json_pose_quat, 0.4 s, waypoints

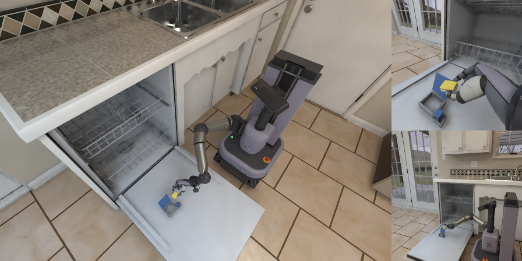R 669 -156 291, 70 2 -72, 15 -98 11, 13, tips 13 21 104, 13 56 105, 5 37 56, -9 35 49. Camera 909 140 1361, -49 -38 -78, -65 76 4
{"arm": {"position": [0.669, -0.156, 0.291], "rotation": [0.026, 0.922, 0.089, 0.375], "gripper": 0.013, "thumb": [0.013, 0.021, 0.104], "index": [0.013, 0.056, 0.105], "middle": [0.005, 0.037, 0.056], "ring": [-0.009, 0.035, 0.049]}}

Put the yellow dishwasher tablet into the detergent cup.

{"arm": {"position": [0.716, -0.147, 0.240], "rotation": [0.055, 0.944, 0.105, 0.308], "gripper": 0.000, "thumb": [0.013, 0.029, 0.103], "index": [0.014, 0.050, 0.104]}}
